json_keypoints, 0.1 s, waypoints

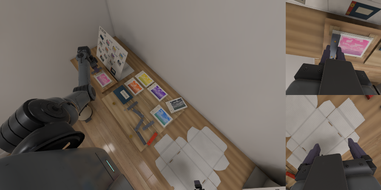R 251 -356 132, 27 -20 -94, -56 -83 2, 94. L 300 759 96, 0 0 -100, -4 -100 0, 23. Base. Head 47 66. Camera 201 43 867, 28 30 -91, 73 -68 0
{"right": {"points": [219.2, -331.9, 244.6, 283.5, -309.1, 130.6, 219.1, -403.1, 132.5]}, "left": {"points": [299.7, 758.8, 215.7, 298.9, 737.6, 95.7, 300.7, 780.6, 95.8]}, "base": [0.0, 0.0, 0.000], "head": [0.819, 1.152]}

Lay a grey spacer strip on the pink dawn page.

{"right": {"points": [219.5, -331.7, 244.6, 283.7, -308.9, 130.5, 219.4, -403.0, 132.4]}, "left": {"points": [298.7, 759.3, 188.5, 298.8, 742.7, 68.4, 300.2, 776.9, 68.6]}, "base": [0.0, 0.1, 0.000], "head": [0.805, 1.152]}
